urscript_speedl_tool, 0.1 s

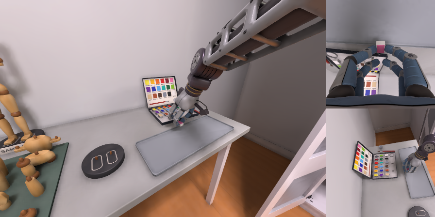R 65 238 430, -26 91 33, -78 0 -63, 15, tips 18 -15 147, 18 16 147, -18 11 145, -18 -10 145. Base. Head 18 24. Camera 303, 0 40 92, 100 0 0

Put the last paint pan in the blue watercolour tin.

speedl(in_tool([-0.149, -0.170, 0.081, 0.05, 0.01, 0.12]), a=5)
rq_move(255)
set_thumb([0.000, 0.000, 0.000])
set_index([0.000, 0.010, 0.005])
set_middle([0.000, 0.000, 0.000])
set_ring([0.000, 0.000, 0.000])
set_base([0.000, 0.000, 0.00])
set_head([0.00, 0.00])
